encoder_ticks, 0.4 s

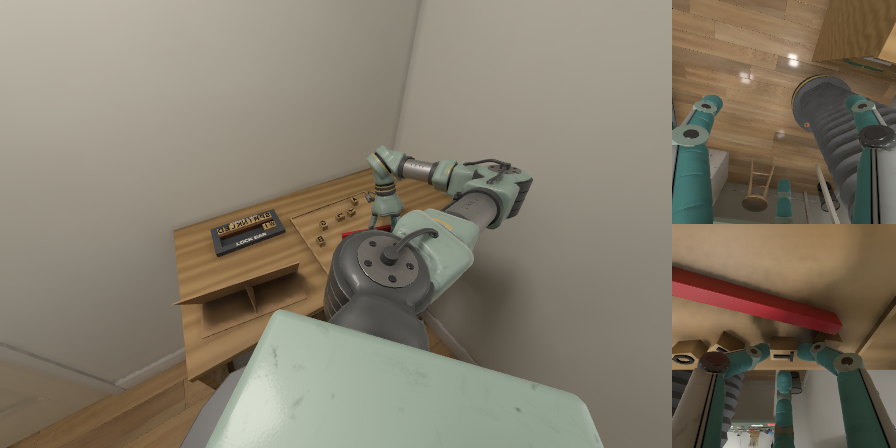R joints 99 128 -107 102 -136 126 -87, 14 -608 887, -26 24 -93, -93 -32 18, 33, tips 0 -26 146, 21 13 146, -19 11 146. L joints 103 39 -82 114 -118 125 -56, 423 160 1088, 0 0 -100, 0 -100 0, 142, tips 0 82 147, 71 -41 147, -71 -41 147. Torso joints 370. Base. Head -74 43. Camera 46 -82 1410, 20 -70 -68, -96 -27 0
3171,3509,830,3206,503,3485,1060,33,0,-26,146,21,13,146,-19,11,146,3222,2488,1115,3348,711,3469,1411,142,0,82,147,71,-41,147,-71,-41,147,370,0,0,2048,1206,2538

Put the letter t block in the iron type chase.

3150,3509,862,3214,507,3504,1052,16,0,-23,146,18,10,146,-18,11,145,3222,2488,1115,3348,711,3469,1411,142,0,82,147,71,-41,147,-71,-41,147,370,0,0,2048,1206,2538
